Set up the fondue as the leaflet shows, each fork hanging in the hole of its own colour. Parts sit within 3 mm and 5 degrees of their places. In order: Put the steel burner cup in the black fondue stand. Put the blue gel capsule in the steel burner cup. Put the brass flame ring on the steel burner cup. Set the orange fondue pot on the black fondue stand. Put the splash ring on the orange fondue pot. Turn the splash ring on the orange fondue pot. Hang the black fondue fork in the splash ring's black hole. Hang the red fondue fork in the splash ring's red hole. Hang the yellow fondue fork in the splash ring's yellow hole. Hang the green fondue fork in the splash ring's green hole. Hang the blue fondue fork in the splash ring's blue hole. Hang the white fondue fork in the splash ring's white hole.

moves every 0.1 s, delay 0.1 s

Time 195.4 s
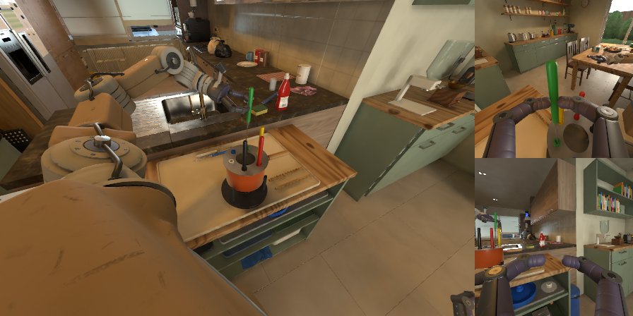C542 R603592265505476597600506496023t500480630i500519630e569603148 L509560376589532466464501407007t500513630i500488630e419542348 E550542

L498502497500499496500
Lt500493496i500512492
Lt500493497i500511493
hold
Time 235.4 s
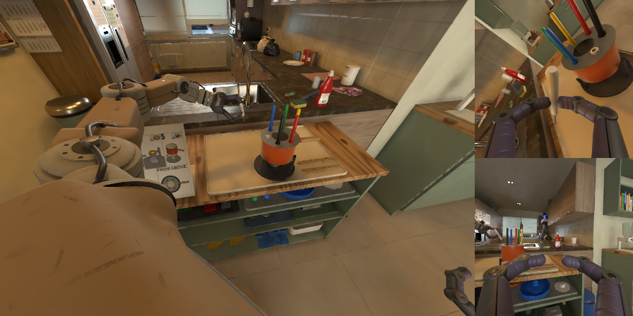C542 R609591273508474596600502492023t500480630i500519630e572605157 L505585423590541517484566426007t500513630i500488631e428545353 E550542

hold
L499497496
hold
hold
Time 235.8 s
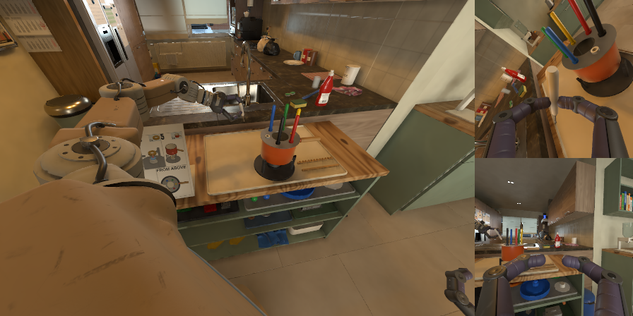C542 R609591273508474596600502492023t500480630i500519630e572605157 L504585422590541517484566427007t500513630i500488631e427545352 E550542

hold
hold
hold
E488493
E466481
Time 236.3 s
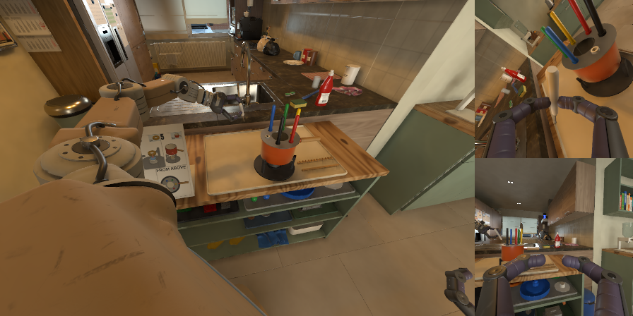C542 R609591273508474596600502492023t500480630i500519630e572605157 L504585422590541517484566427007t500513630i500488631e427545352 E550542

E447471
E446471
hold
hold
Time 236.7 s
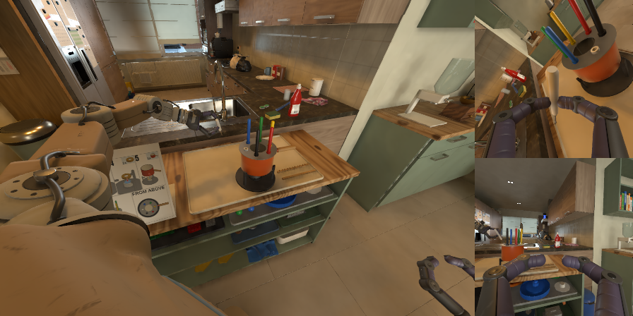C537 R600593290492474596600502509023t500480630i500519630e583607169 L473587420586541531496566425007t500513630i500488631e408547338 E541537

hold
hold
hold
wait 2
L504493495498500500500
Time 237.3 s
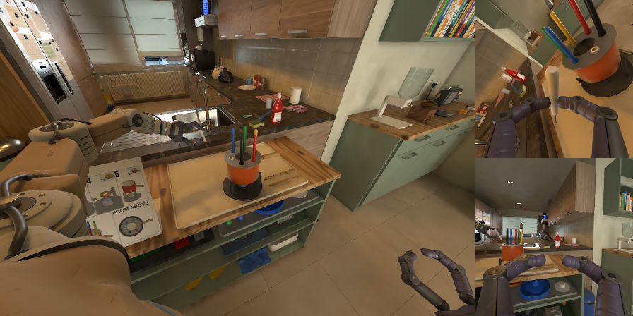C535 R596594296486474596599502515023t500480630i500519630e587608174 L461587417584541537501566425007t500513630i500488631e401548332 E537535

L510485492494499499500
L518475487489499498500
L526466482484498497500
L534459478478497497500t500492495i500513492
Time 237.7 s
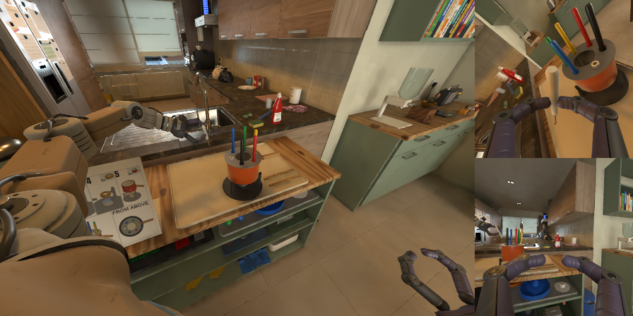C535 R596594296486474595599502515023t500480630i500519630e587608174 L466581414584543533503557418007t500513630i500488631e401546332 E537535

L540458474475496497500
L542462472474496498500t500490494i500515491
L543468472474496499500t500489493i500517489
L538477475477496500500t500487492i500519487
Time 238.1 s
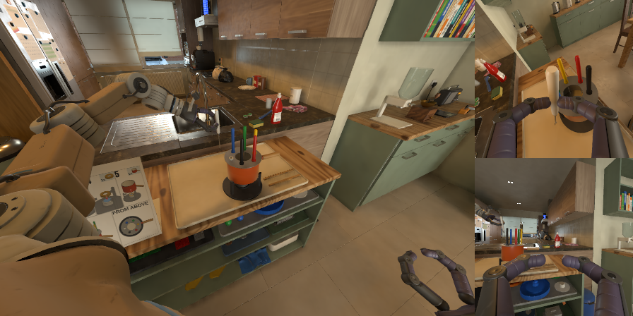C535 R596594296486474595599502515023t500480630i500519630e587608174 L482565404584550522511525404007t500512630i500488630e406540335 E537535

L530487479481496500500t500486490i500521485
L518496487488498500500t500485489i500523483
L509501493t500488492i500519488
L503502496499500500500t500492495i500514492
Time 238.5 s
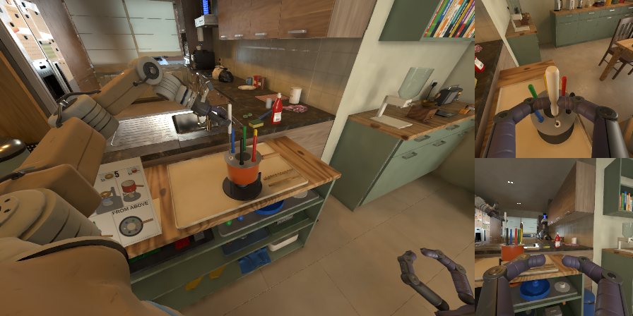C535 R596594296486474595599502515023t500480630i500519630e587608174 L492561397583554513515501401007t500512630i500488630e413537338 E537535

Lt500493496i500511494
hold
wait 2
L501499498
L501500498
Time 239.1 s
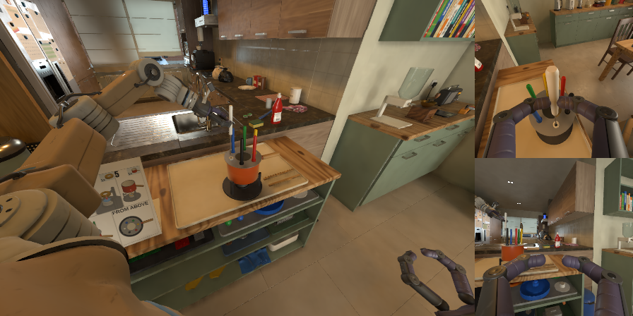C535 R596594296486474596599502515023t500480630i500519630e587608174 L493562397583554513515501401007t500512630i500488631e413537338 E537535

L502502498
L502503498
L502504497
L501504497
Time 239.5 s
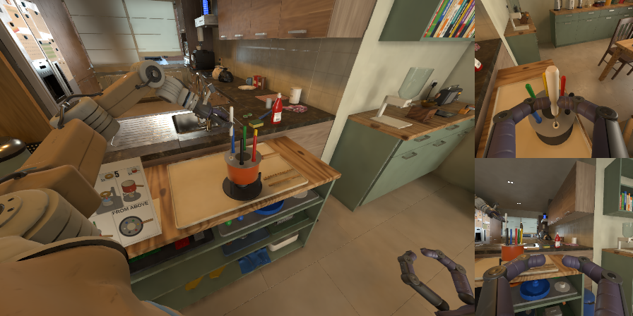C535 R596594296486474596599502515023t500480630i500519630e587608174 L494563397583554513515501401007t500512630i500488631e413538339 E537535

L500504498
L500504498
L500503498
L500503498
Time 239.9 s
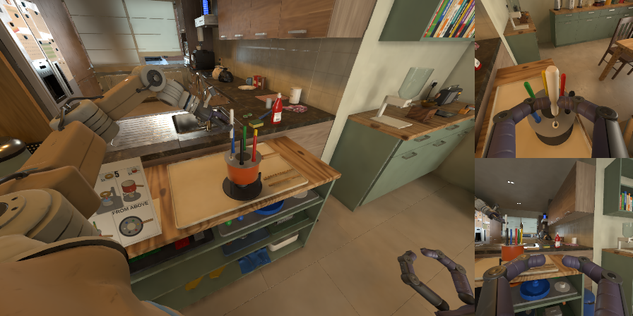C535 R596594296486474596599502515023t500480630i500519630e587608174 L494566397583554513515501401007t500512630i500488631e412539338 E537535

L500502498
hold
hold
hold
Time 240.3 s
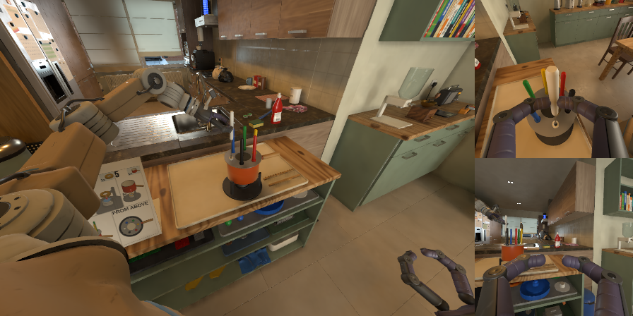C535 R596594296486474596599502515023t500480630i500519630e587608174 L494567397583554513515501401007t500512630i500488631e412540338 E537535

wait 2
L500503498
L500508498500500499500
L499517499e495506497
Re501500502 L498524498500500498500e493510496
L497528498500500498500e494513496
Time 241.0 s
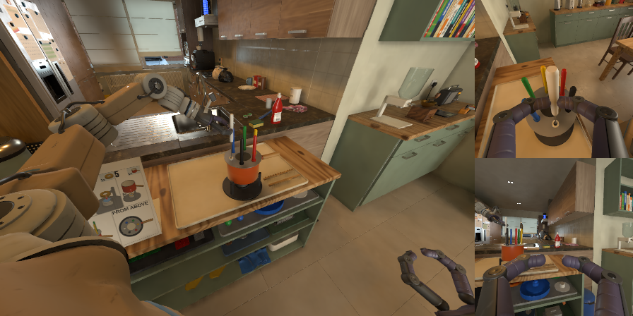C535 R596593296486474595599502515023t500480630i500519630e587608174 L494571397584553513515501401007t500512630i500488631e411541337 E537535

L497528498500499498500
L498526498
L499520498500500499500
L500516498
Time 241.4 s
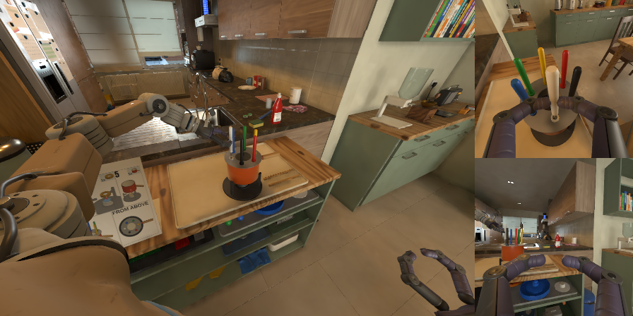C535 R596594296486474596599502515023t500480630i500519630e587608174 L493583397585552514516500401007t500512630i500488631e408547336 E537535

L500513498
L500508499
L500504498
hold
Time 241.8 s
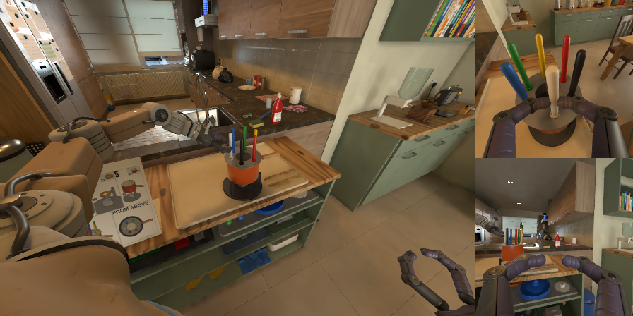C535 R596594296486474596599502515023t500480630i500519630e587608174 L492589397585551513515500401007t500512630i500488631e408549336 E537535

hold
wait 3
Lt500496498i500506497
Lt500500501i500501500
Lt500502500i500498500
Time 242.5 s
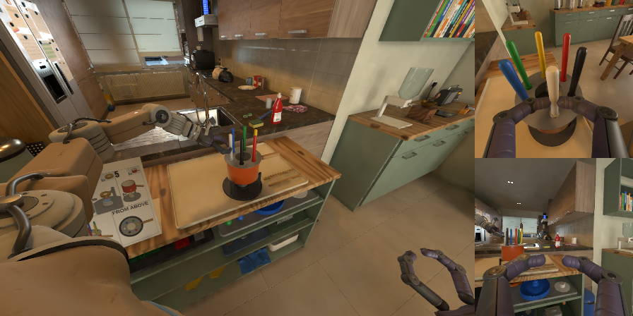C535 R596594296486474596599502515023t500480630i500519630e587608174 L492590397585551513515500401007t500512630i500488631e408549336 E537535

Lt500505500i500495500
Lt500507499i500492500
Li500494500
hold
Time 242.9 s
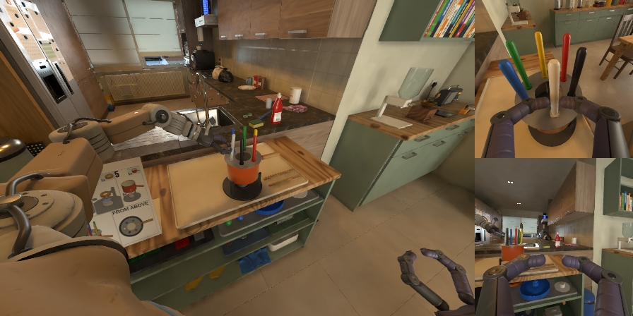C535 R596594296486474595599502515023t500480630i500519630e587608174 L492590397585551513515500401015t500517631i500485631e408549336 E537535

hold
hold
hold
hold
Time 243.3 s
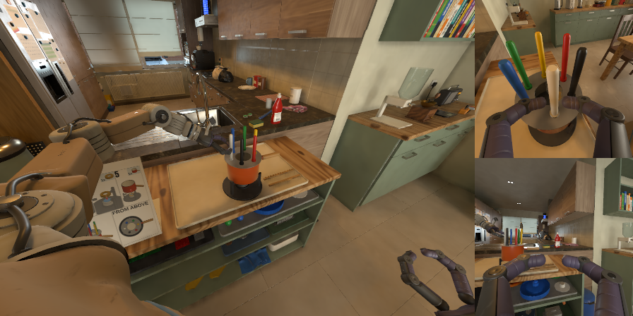C535 R596594296486474595599502515023t500480630i500519630e587608174 L492590397585551513515500401022t500520630i500481631e408549336 E537535

hold
hold
hold
hold
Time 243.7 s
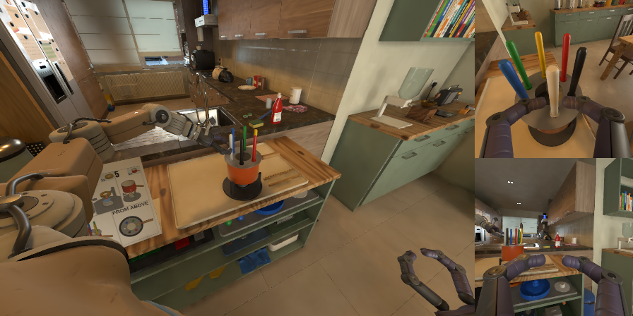C535 R596594296486474595599502515023t500480630i500519630e587608174 L492590397585551513515500401022t500520630i500481631e408549336 E537535

hold
hold
L498497498
L496495498
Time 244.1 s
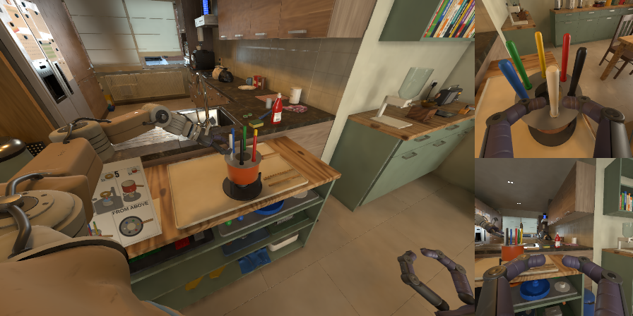C535 R596594296486474595599502515023t500480630i500519630e587608174 L492590397585551513515500401022t500520630i500481631e408549336 E537535

L491491497
L486488496500500499500
L476486494498500498500
L468487493495500496500
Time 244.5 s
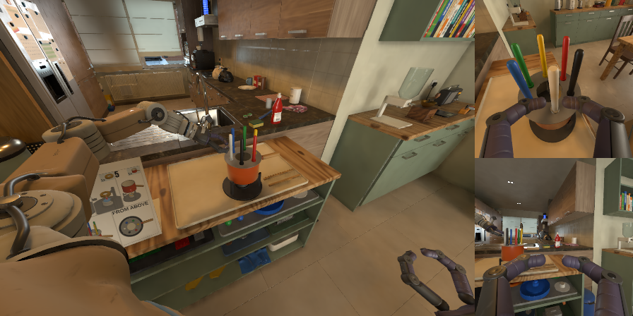C535 R596594296486474595599502515023t500480630i500519630e587608174 L489587396585551513516500401022t500520630i500481631e405548334 E537535

L460489492492499493500
L458493492491499491500t500505500i500494500
L465495493492500491500t500514503i500483505
L476496494494500493500t500516505
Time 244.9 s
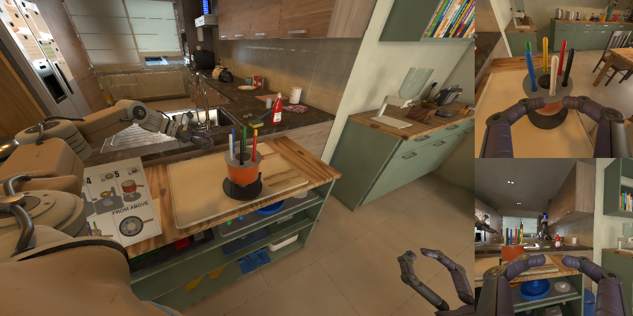C535 R596594296486474595599502515023t500480630i500519630e587608174 L473583394589544510516489402024t500521630i500480631e398546329 E537535

L489498496t500512505
hold
hold
hold
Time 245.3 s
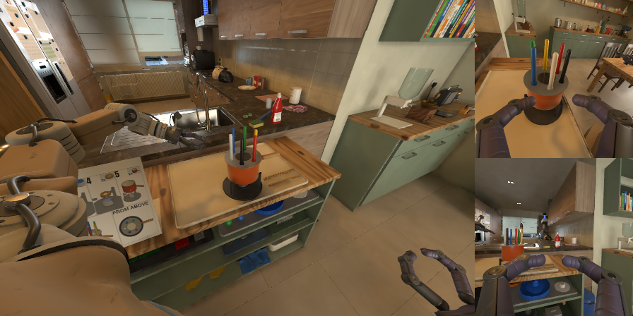C535 R596594296486474595599502515023t500480630i500519630e587608174 L467583393592539508516483403055t500537635i500465636e396546328 E537535

L500498498
hold
hold
hold
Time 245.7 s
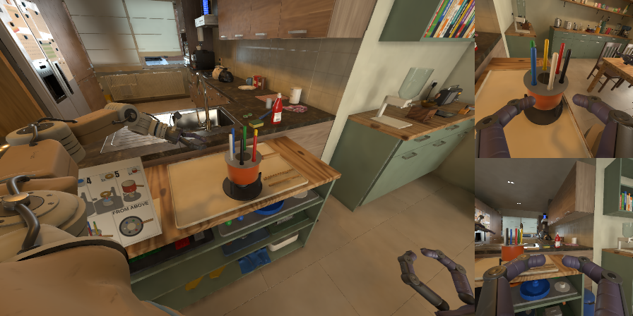C535 R596594296486474596599502515023t500480630i500519630e587608174 L467583393592539508515483403055t500537636i500465636e396546328 E537535

hold
hold
hold
hold
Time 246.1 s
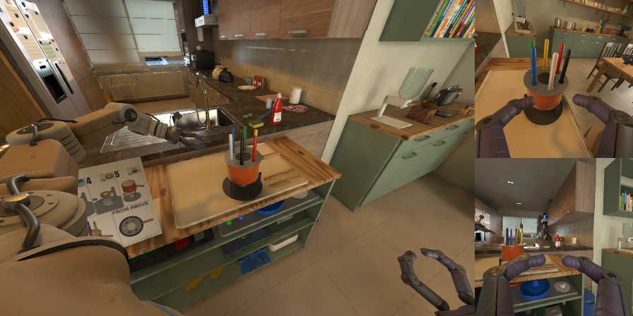C535 R596594296486474596599502515023t500480630i500519630e587608174 L467583393592539508515483403055t500537636i500464636e396546328 E537535

done
